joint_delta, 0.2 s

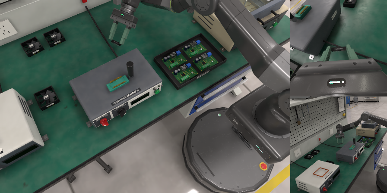R joints 80 81 31 -132 -90 -114, 387 -650 852, 69 37 -62, 43 -90 -7, 51. Torso joints 434. Camera 638 -23 1586, -25 -38 -89, -84 54 1

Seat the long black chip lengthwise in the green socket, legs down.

R497435612530578543495
